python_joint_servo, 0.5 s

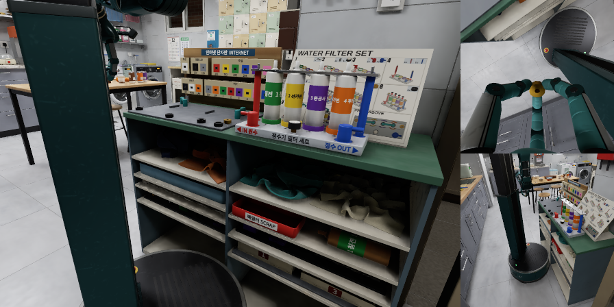R joints -129 -2 109 -36 -89 -120, -71 284 931, 0 0 -100, -44 -90 0, 21, tips 0 -19 151, 16 9 153, -16 9 152. Torso joints 825. Base. Camera -57 -603 983, 39 85 -35, 91 -41 2
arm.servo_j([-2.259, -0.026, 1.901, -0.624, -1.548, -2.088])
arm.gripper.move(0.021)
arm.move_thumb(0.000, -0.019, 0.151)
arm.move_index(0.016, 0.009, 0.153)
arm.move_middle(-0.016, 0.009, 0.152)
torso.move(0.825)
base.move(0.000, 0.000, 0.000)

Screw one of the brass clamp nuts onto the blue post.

arm.servo_j([-2.204, -0.040, 1.940, -0.684, -1.633, -1.918])
arm.gripper.move(0.005)
arm.move_thumb(0.000, -0.006, 0.145)
arm.move_index(-0.006, -0.003, 0.140)
arm.move_middle(0.004, 0.001, 0.140)
